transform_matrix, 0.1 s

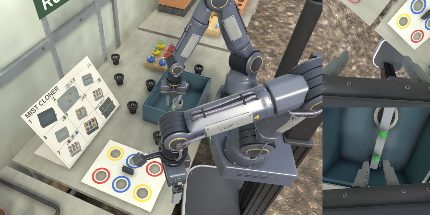R 356 -123 113, 0 0 -100, -100 -6 0, 27. L 320 401 325, 0 0 -100, 35 -94 0, 110. Base. Camera 312 792 1025, 7 -69 -72, -99 -13 3
right matrix: 0.059 -0.998 0.004 0.356 -0.998 -0.059 -0.001 -0.123 0.001 -0.004 -1.000 0.113; gripper: 0.027
left matrix: 0.938 0.347 0.002 0.320 0.347 -0.938 -0.001 0.401 0.002 0.001 -1.000 0.325; gripper: 0.110
base: 0.000 0.000 0.000

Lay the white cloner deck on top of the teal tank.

right matrix: 0.214 -0.977 0.003 0.366 -0.977 -0.214 -0.001 -0.102 0.002 -0.003 -1.000 0.139; gripper: 0.041
left matrix: 0.938 0.347 0.002 0.320 0.347 -0.938 0.000 0.401 0.002 0.001 -1.000 0.325
